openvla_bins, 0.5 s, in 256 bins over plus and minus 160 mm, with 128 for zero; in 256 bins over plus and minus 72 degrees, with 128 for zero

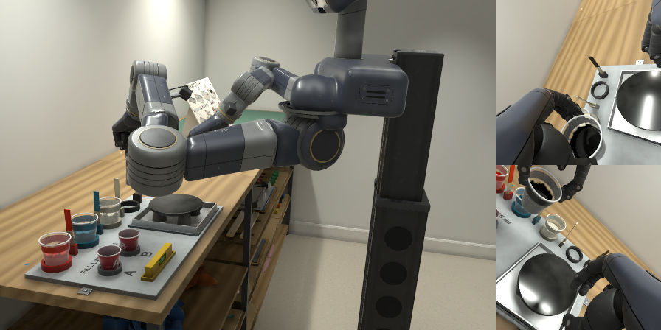R -124 -6 1265, -4 96 29, -99 -8 10, 33, tips 15 23 125, 24 71 126, 7 70 125, -10 40 66, -21 39 59. L -266 -10 1131, -2 97 23, 55 21 -81, 51, tips 15 -13 124, 24 -79 125, 6 -79 125, -10 -42 57, -22 -42 51. Base. Camera 538, 4 -96 -29

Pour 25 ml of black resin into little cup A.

128 128 128 128 128 128 88 128 128 128 128 128 128 128 128 128 128 128 128 128 128 128 128 163 43 114 133 141 95 128 128 128 128 128 128 128 128 128 128 128 128 128 128 128 128 128 128
